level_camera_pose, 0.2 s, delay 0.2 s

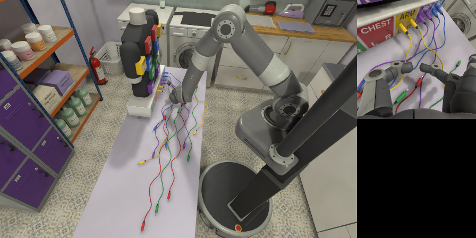R -2 822 891, -20 69 69, 77 -32 55, 14, tips 0 -20 158, 30 124 157, 0 17 160, -30 125 157. Base. Camera 887, 3 76 64, 100 -3 0
R499705473480569569577468555014t500500500i500500500m500500500r500500500 B500500500

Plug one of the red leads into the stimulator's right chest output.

R507707464499574567594479525013
